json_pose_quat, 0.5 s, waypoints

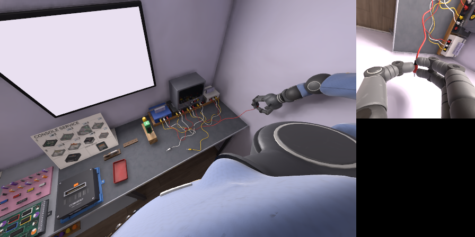R 373 -843 285, 46 -10 -88, 88 19 43, 2, tips 0 -14 159, 15 10 160, -15 12 161. Base. Head -29 52. Camera 117 -47 927, 54 -29 -79, -48 -88 -1
{"arm": {"position": [0.373, -0.843, 0.285], "rotation": [0.213, 0.625, 0.743, 0.113], "gripper": 0.002, "thumb": [0.000, -0.014, 0.159], "index": [0.015, 0.010, 0.160], "middle": [-0.015, 0.012, 0.161]}, "base": [0.000, 0.000, 0.000], "head": [-0.499, 0.901]}

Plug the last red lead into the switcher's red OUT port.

{"arm": {"position": [0.390, -0.843, 0.391], "rotation": [0.257, 0.681, 0.668, 0.154], "gripper": 0.000, "thumb": [0.000, 0.003, 0.147], "index": [0.015, -0.004, 0.152], "middle": [-0.015, -0.005, 0.150]}, "head": [-0.501, 0.900]}
